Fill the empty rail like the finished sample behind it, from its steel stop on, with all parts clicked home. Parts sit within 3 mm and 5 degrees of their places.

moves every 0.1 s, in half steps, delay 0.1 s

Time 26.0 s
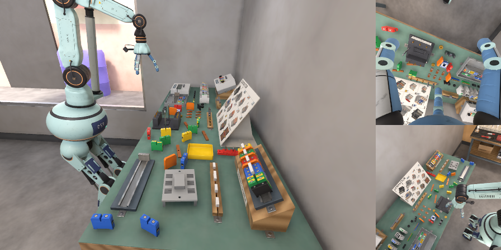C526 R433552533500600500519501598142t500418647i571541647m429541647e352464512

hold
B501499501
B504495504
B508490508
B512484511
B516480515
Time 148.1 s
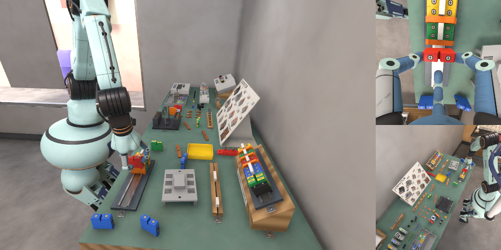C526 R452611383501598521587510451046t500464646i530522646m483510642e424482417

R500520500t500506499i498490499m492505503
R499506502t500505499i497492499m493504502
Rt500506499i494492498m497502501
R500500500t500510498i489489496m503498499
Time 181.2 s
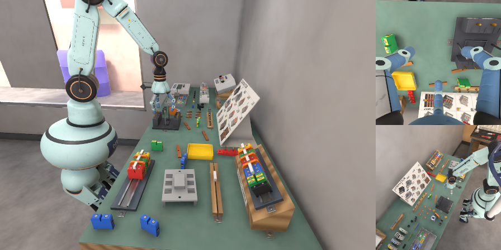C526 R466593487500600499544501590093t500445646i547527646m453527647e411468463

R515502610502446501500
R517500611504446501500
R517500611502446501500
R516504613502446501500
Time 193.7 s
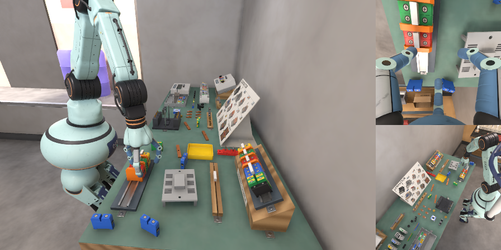C526 R465604380504600497592495461081t500451648i541524647m459524647e424477428

R565490550499440504500
R568498553499438504500
R568500553501438502500
R568502554501438502500
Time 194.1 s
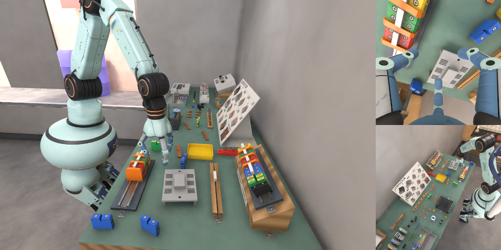C526 R480603392503600497600497506080t500452647i541524647m459524647e429479432

R570502555501438502500
R568502553501438502500
R566506552501440502500
R561520548501444502500
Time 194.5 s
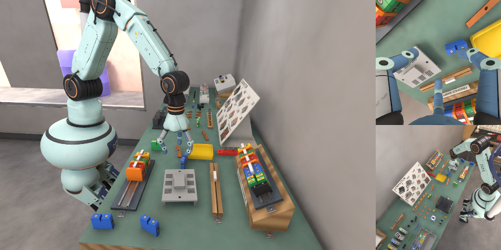C526 R495604403501600499587500550080t500452647i541524647m459524647e437483435

R551530541501452502500
R534528526502470501500
R517518513501486498500
R505508505501494498500
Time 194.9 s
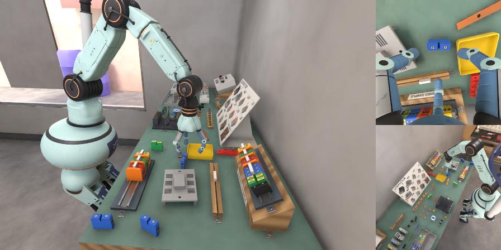C526 R503609410500600500571500570080t500452647i541524647m459524647e443488436

hold
R501500498
hold
R500504500
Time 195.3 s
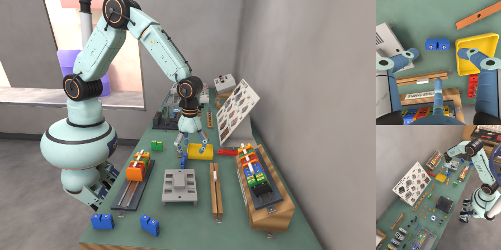C526 R503609410500600500571500571080t500452647i541524647m459524647e443488436

R501516498
R501530496500502500500
R499540496
R499544496
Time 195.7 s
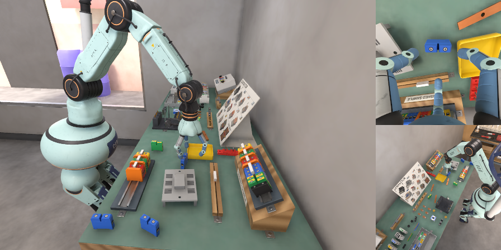C526 R503615409500600500571500570080t500452647i541524647m459524647e446491435

R501536498
R502522501
hold
hold
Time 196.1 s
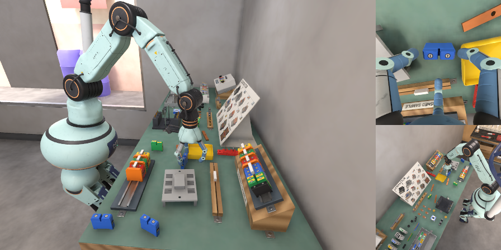C526 R503620409500600500571500570080t500452647i541524647m459524647e449494434

R500500500
hold
Rt500506500i495497500m505497500
Rt500502500i498499500m501499500
Rt500505499i493496499m507496499
Rt500504500i496498500m504498500
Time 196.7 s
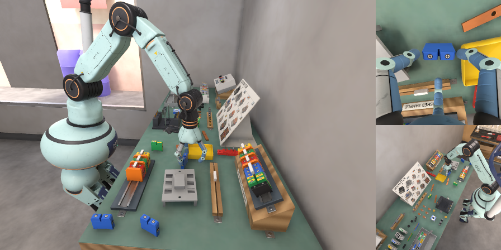C526 R503620409500600500571500570074t500455647i539522647m461523647e449494434

Rt500505500i496498500m504497500
Rt500504500i496498500m504498500
Rt500505500i496498500m504497500
Rt500502500m503498500
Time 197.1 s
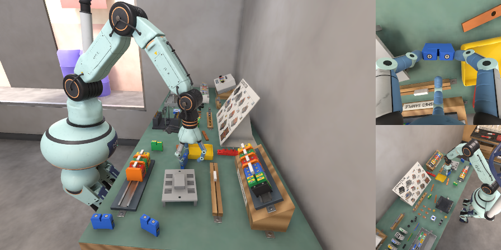C526 R503620409500600500571500570064t500460646i534520647m466520646e449494434

Rt500507499i491494498m508495498
Rt500512497i485490495m514492496
Rt500513496i484489494m514492495
Rt500516496i484487494m512493496
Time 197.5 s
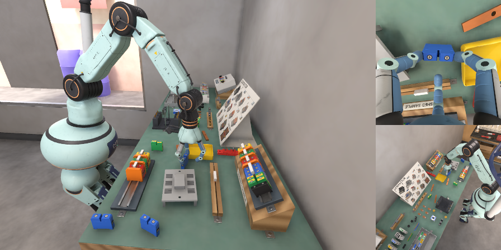C526 R503620409500600500571500570052t500462646i530521646m476514644e449494434

Ri488484495
Rt500512498i492484497m500500501
Rt500508498i496485498m495503502
R500498500t500506499i496494499
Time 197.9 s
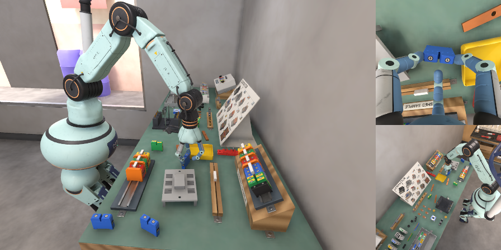C526 R503620409500600500571500570045t500464646i528523646m484509641e449494434

R498490499t500502499i498497499m500500499
R497478497500502500500t500500499i498501499m503498498
R486454490500510500500
R471430479500522500500t500501500
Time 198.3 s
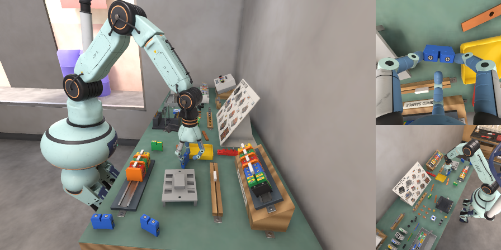C526 R502617409500600500572500569049t500462646i529523646m482510642e445490435

R444412461502540501500t500501500i502494500m493504504
R422410447502556501500t500506499i496490499m499501503
R412426438502564501500t500511498i489487497m505497500
R408446435504566501500t500514497i483489495m512493496
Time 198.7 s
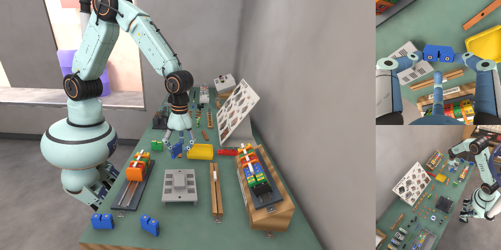C526 R489599399501600500591499542050t500461646i531521646m480512644e430479435

R406470434504568501500
R406490434503570503500t500510498i491490497m502499500
R408500435501568502500t500507498i498489498m495503502
R408502435501568502500t500505499i501489499m492505503
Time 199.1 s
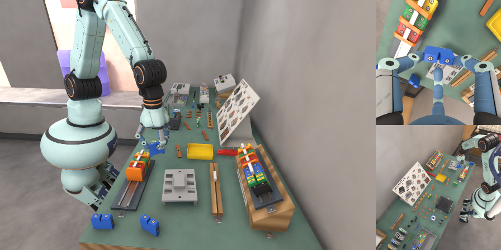C526 R469593385502600503600499491040t500463646i525524646m489506641e420474432

R419512442501560502500t500504499i502490500m493504503
R433526450501550502500t500503500i500493500m494504503
R459548470501530502500i498495499m496503502
R483566487499512502500t500502499i497496499m497502501
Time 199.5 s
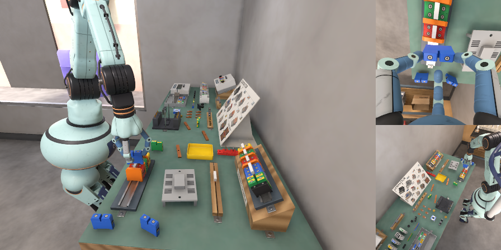C526 R453597374502600503588500452049t500461647i531521647m481511645e418476425

R495572496t500502499i498497499m497501500
R500564500
R500544500500500500500t500502500m498501501
R500522500t500505500i495496499m502499500
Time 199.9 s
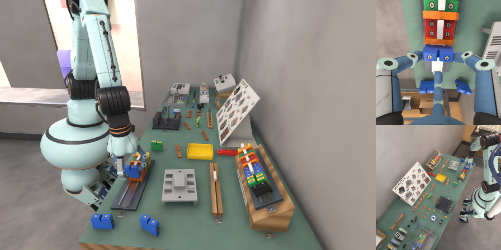C526 R452612373501600503586501450052t500461646i531521647m478512645e423481418

R500508500t500509498i490494497m507496498
Rt500511497i488493496m509495496
Rt500508498i492494498m505498498
Rt500505499i496493499m499501500
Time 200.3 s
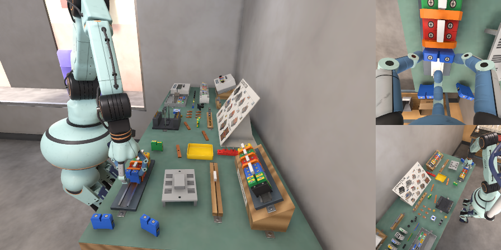C526 R452613373501600503586501450045t500463646i527523646m484509643e424482417

Rt500503500i500493500m495503502
R501506502506492500500t500502500i500493500m495503502
R503512505510486501500i500494500m496502502
R502514507508488500500t500502499i499496499m497502501
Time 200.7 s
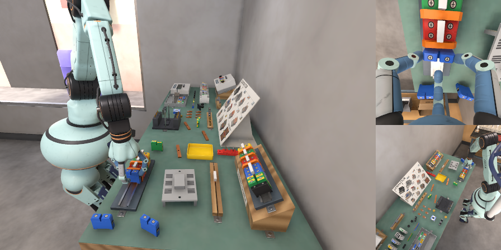C526 R452614373501600506588502453049t500462647i529522647m480511645e425483416

R502512509
R500512508498500501500t500502500i499496500m498501501
R500512506494500500500t500502500
R501506502494500500500t500505499i497495499m501499499
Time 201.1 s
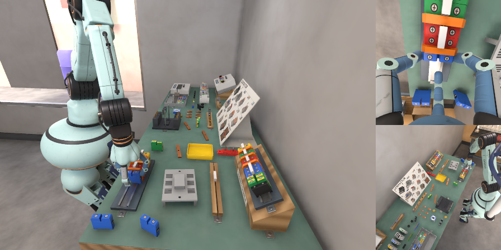C526 R452617375500600507590503456052t500461647i530522646m478513646e426484415

Rt500504499i497496499m501499499
R500502500t500503499i498497499
Rm499500501
Rt500502500i499497500
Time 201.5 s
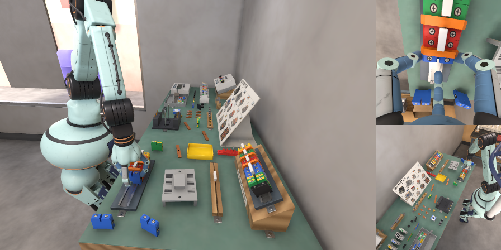C526 R452617375500600505590502456052t500461647i530522647m478513646e426484416

Rt500501500i499499500m500501500
Rt500499500i501500500m500500499
Rt500497500i503501500m498501499
Rt500495500i505502500m495502500
Rt500490500i510503500m484509501
Rt500495500i507501500m485509501
Rt500499500i505500500
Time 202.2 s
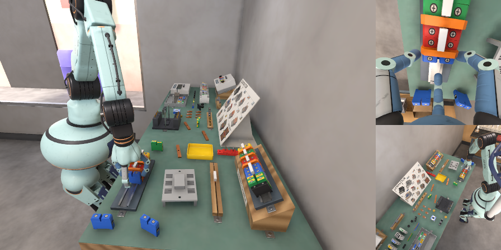C526 R452618375500600505590502456071t500453647i538524647m467519646e426484416

Ri501499500m494504500
hold
Ri500499500
R500498500
R500494500
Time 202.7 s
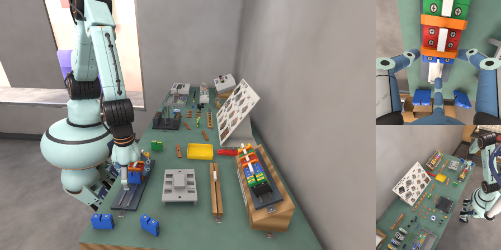C526 R452618375500600505590502456075t500454647i539523647m461522646e426484416

R499482498499504498500
R499472496497506497500
R505470495495508496500
R516476494491510495500
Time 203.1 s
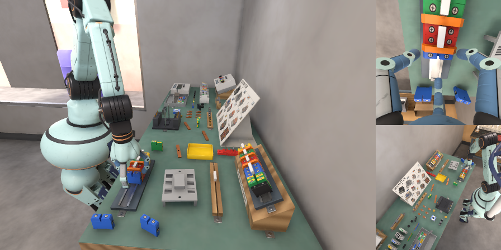C526 R452613374502600503588500453075t500455647i539523647m461522646e424481419

R528484496491512493500
R534494497493512494500
R535500495495508496500
R528504497496506499500
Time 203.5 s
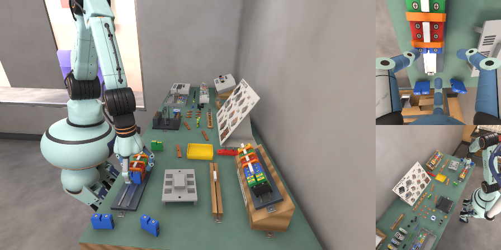C526 R458610373506600497584493446075t500455647i539523647m461522646e425480421

R515510500
R504514499
R500520500
R500526500
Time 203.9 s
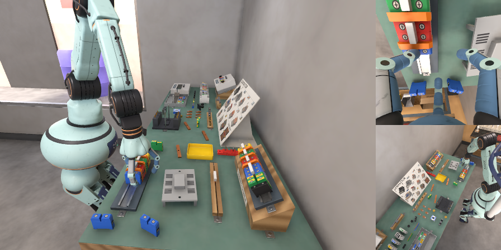C526 R461612373506600496583493445074t500455646i539523647m461522646e426482420

R500534500t500499501
R502540499
R503538497t500497503
hold
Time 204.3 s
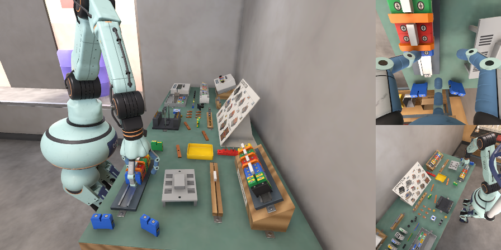C526 R460613373502600498583497444072t500458644i539523647m461522646e428483419

R505536497t500494504
Rt500494505
R505532497t500487505i505503500m494503501
R505512497t500483505i507504500m493504501
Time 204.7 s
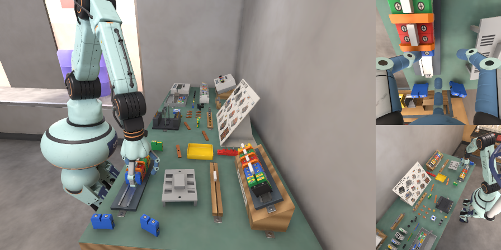C526 R460613373501600498583498444073t500458644i539523647m461522646e428483419

R503492497t500481504i506503500
R497486495t500481502m497502500
R489484487496496493500t500486500
R479488463t500491498
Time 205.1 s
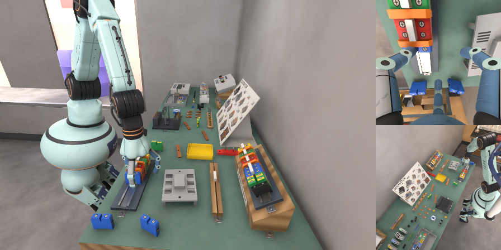C526 R461611372505600497583495445093t500441649i545526647m455526647e425481420

R470494436500496500500t500503498
R462500414501496502500t500509498
R458500405501496504500t500510499
R454500404503496505500
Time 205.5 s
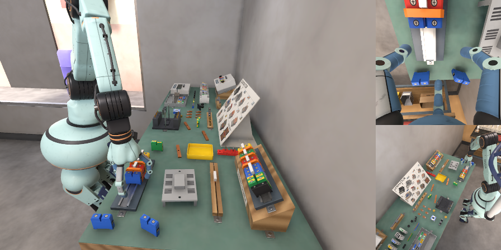C526 R454610357504600498585495447093t500442647i545526647m454526647e423485411

R454500406503494505500
R459500411501496504500
R465500424501496504500
R477500450
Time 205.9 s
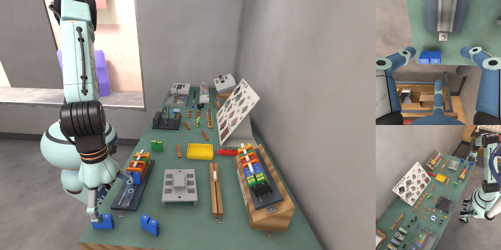C526 R444610337501600500587499450090t500446647i545526647m454526647e420491399

R488500476
R496500491
hold
hold
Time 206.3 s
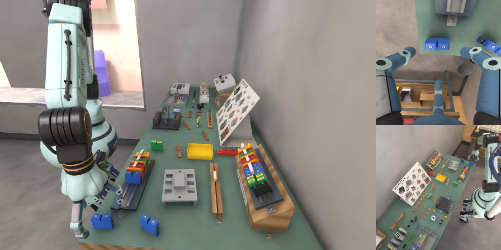C526 R442610332500600500587500451090t500446647i545526647m454526647e419493397

hold
R497518503t500510500i490494500m510494500
R495538503499500502500
R498550501t500510500i490494500m510494500
R499548502t500508500
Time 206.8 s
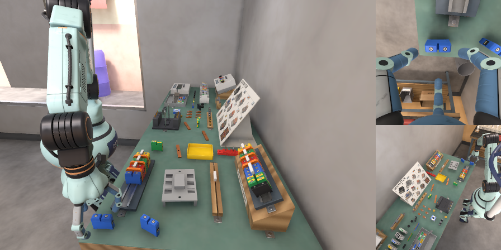C526 R441615333499600500587500451073t500455647i538522647m462522647e420496395

R499538502t500505499i495497499m506497499
R498522499t500504500i496498500
R498510499m503498499
Rt500507499i492495498m508495498
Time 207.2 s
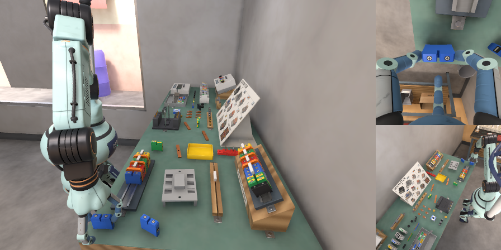C526 R441622333499600500587500451062t500460647i534520646m468519646e421498393

Rt500512497i485490496m513492496
Rt500513496i484489494m515492495
Rt500515496i484486494m512493496
R500498500t500515496i486484494
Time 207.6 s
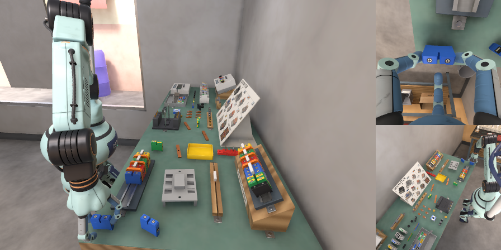C526 R441622333499600500587500451048t500463646i529522646m481511642e421498393

R500490500t500514497i489483496m502499500
R501480502t500511498i494485497m497502502
R503462511t500508498i497486498m493504503
R507450527t500506499i498488499m492505503
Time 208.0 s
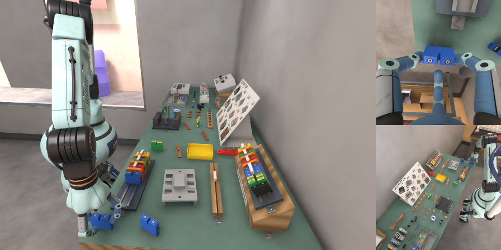C526 R441619333499600500587500451046t500463646i529522646m483510642e421495395

R514458554t500505499i498491499m492504503
R522474577502500499500t500505499i497493499m494503502
R528488593504500499500
R528496599t500508498i492490497m502499499
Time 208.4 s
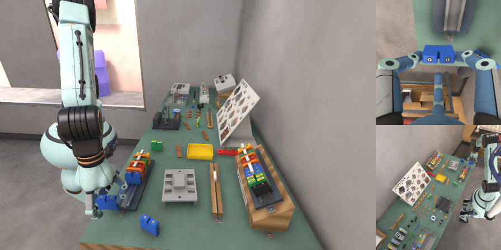C526 R445611346500600500587500451054t500462647i533520647m475514645e421487406

R527500597504502499500t500511498i488488496m507496498
R523502588504502499500t500513497i485486495m509495497
R518506563
R511510536t500510497i490487496m501500499
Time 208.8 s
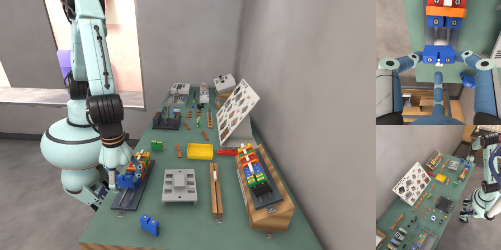C526 R450611366500600502587501450049t500463647i531521647m481511643e423482416

R504512516t500508498i495489497m496503501
R501514504502500499500t500506498i497490498m493504502
R500510500t500505499i498492499m493504503
R501504498502500501500t500504499i497493499m494503502
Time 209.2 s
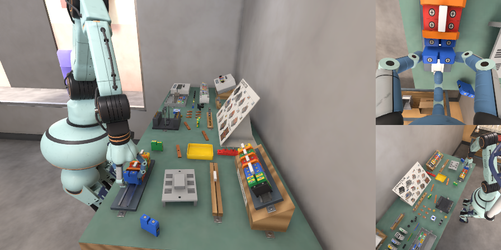C526 R451614369501600503587501450052t500462647i532520647m478513644e424483415

Rt500507498i493492498m499500500
Rt500511498i488488496m506496498
Rt500515496i482485493m512493495
R499506502498506499500t500515496
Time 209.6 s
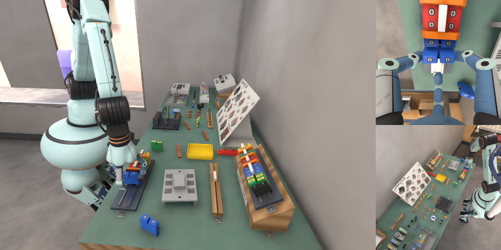C526 R451614369500600504587502450052t500463647i532520647m477513644e425483415

R501514504498512499500t500512497i487486495m504498499
R500514506498510499500t500509498i493486497m496502502
R500512506t500507498i497488498m492505503
R500512506496500501500t500506499i498490499m491505503
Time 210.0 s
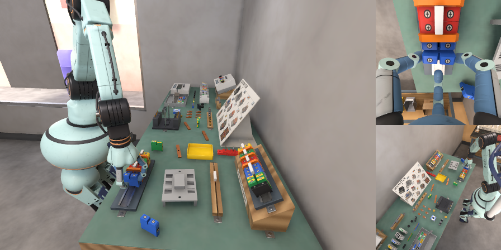C526 R451617370501600502583501445047t500463647i530521646m482510643e425484415

R500512506494500500500t500505499i498492499m493504502
R501506502496500501500t500505499i497494499m495503502
R500502500t500508499i493491498m501500500
Rt500511498i488488496m506496498
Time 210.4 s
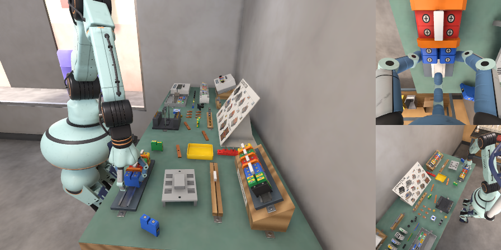C526 R451618371500600499583499445055t500462647i533520647m474515645e426484415

Rt500515496i483485494m511493496
Rt500511497i487489496m507496497
Rt500503499i496496499m498501500
Rt500498500i502500500m492505503
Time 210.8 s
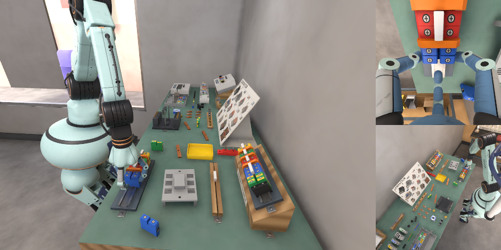C526 R451618371500600499584500445047t500463647i531521647m483510642e426484415

Rt500496500i504501500m490506503
Rt500495500i506502500m491506502
Rt500491500i509503500m486509501
Rt500494500i506502500m487507501
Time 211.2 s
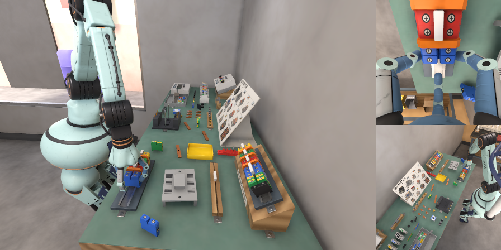C526 R451618371500600499584499445059t500459647i535522647m474515645e426484415

Rt500497500i503500500
Ri500499500m495503501
R500498500
R500492500
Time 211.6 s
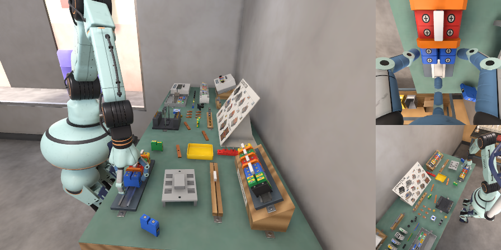C526 R451618371500600499583499445075t500454647i540523647m462522646e426484415

R499478498499500498500
R501464496497500497500
R511464497497500495500
R523472498495500495500
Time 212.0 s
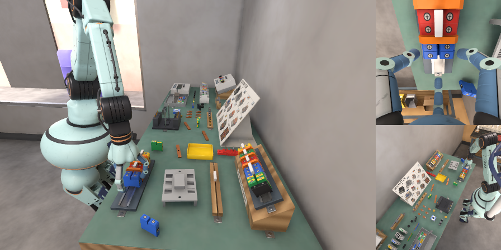C526 R452613370502600498583497445076t500454647i540523647m461523647e423481419

R540486499497500495500
R548498499497500495500
R534510497
R513518497
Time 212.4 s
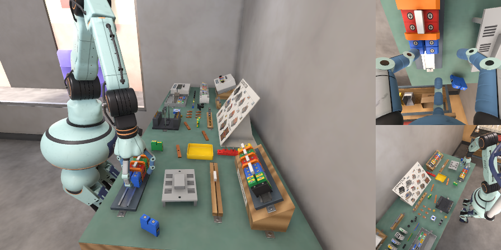C526 R460611370505600495583493445076t500454647i540523647m461523647e426482419

R502522499
R500528500
R502536501t500501501
R502540499
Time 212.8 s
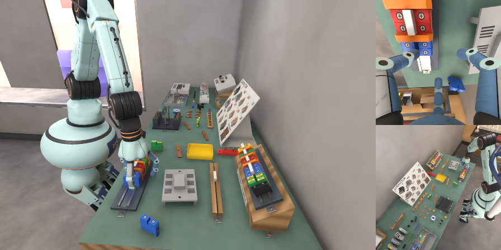C526 R461613370504600496583495445075t500455645i540523647m461523647e427483418

R503540497t500499503
R505538497
Rt500497504
Rt500497505
